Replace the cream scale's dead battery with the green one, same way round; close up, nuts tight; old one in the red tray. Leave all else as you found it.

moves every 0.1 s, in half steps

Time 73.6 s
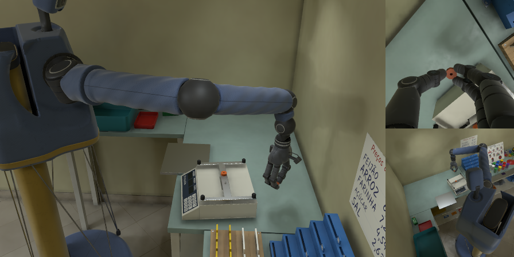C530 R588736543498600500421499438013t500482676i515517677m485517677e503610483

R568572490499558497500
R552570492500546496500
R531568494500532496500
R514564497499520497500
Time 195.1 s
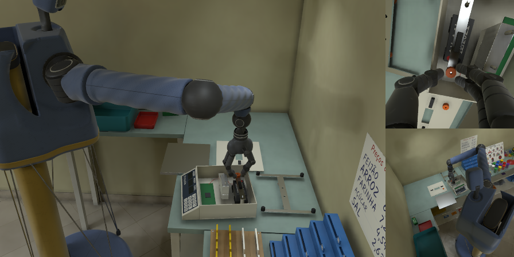C530 R550744575500600500401500489024t500476677i515522678m485523678e506613487

R496498498502600501500
R498496499500598500500
R496496500500600500500e498514495
R496498500500600500500
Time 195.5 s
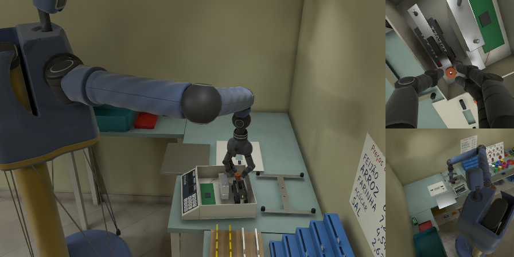C530 R550744574500600500419500559024t500476677i515522678m485523678e505615485

R496496500500600500500
R496496500500598500500e500516496
R496496500500598500500
R497496501502594501500e500510500
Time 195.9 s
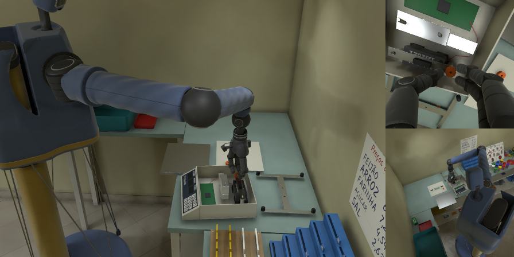C530 R550744574500600500478500598024t500476677i515522678m485523678e505618484

R496500500502592501500e498504499
R495498502500594500500e499500497
R495500502500598500500
R497500503500580500500e502510501
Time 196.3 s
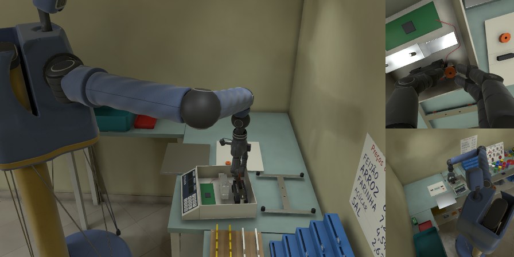C530 R549745574500600500545500589024t500476677i515522678m485523678e505619484

R497502501500544500500
hold
hold
hold
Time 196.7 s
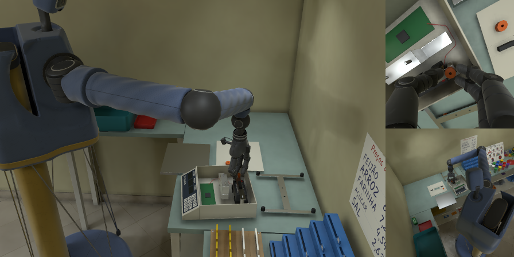C530 R549745574500600500555500583024t500476677i515522678m485523678e505619484

R496496500500496500500t500505500i500496500m500496500
R496496500500494500500
R497496501500492500500t500505500m500496500
R499496502500492500500t500501499i500501500m500501500
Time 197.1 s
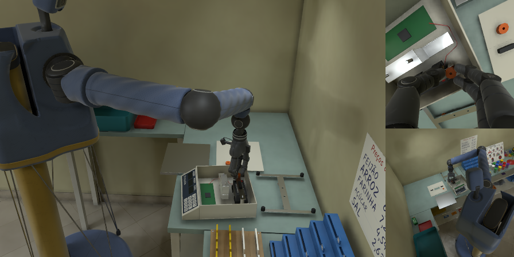C530 R549745574500600500551500586017t500479677i515519678m485519678e505619484

R499496502500490500500t500505498i500498499m500498499
R497498501500486500500t500509496i500495498m500494498
R497498501500480500500t500511496i500493498m500493498
R499496502501470498500t500511496i500493498m500493498
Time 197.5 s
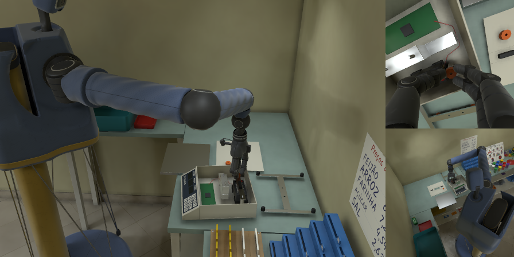C530 R549745574500600500540500591013t500481676i515517677m485517677e505619484

R499496502501442498500e502492505
R499496502498416499500m500494498
R500496504498404499500t500510497
R499498502500402500500t500507498i500497500m500497499e502492505
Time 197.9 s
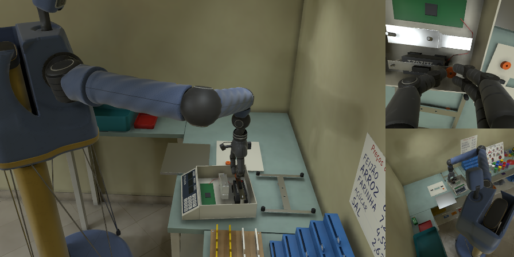C530 R550745574500600500482500598010t500483676i515515676m485516677e505617485

R499498502500400500500t500503499i500501500m500500501
R498500504501400498500e503490508
R498500504501400498500
R498500504500400500500
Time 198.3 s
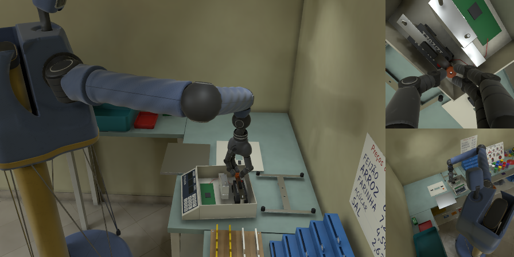C530 R550745574500600501421500561011t500482676i515517677m485516677e505614486

R497500503498400499500e506492511
R496500505498400499500
R496500505498400499500e503484508
R497500503500400500500
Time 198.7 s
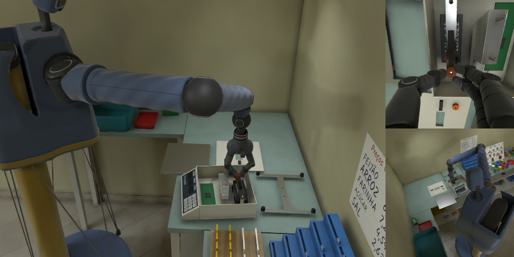C530 R550745575500600500400500493011t500483676i515517677m485516677e506611488

R495500502500400500500
R495500502500400500500e503486508
R496500500498402499500
R496500500498402499500
